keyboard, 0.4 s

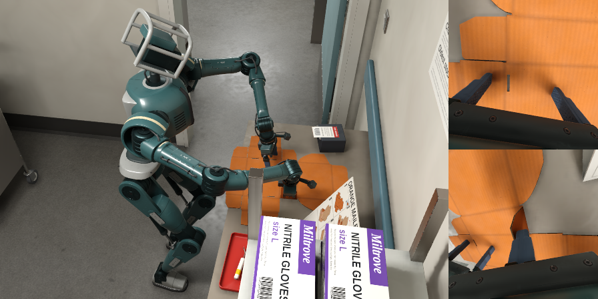R 221 1343 1223, 4 93 36, -12 36 -92, 0. L 176 1394 1448, 18 98 -6, -30 0 -95, 110. Base. Camera 1410, -2 67 74, 100 3 0

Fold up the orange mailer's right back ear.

R> d5 f19 w39
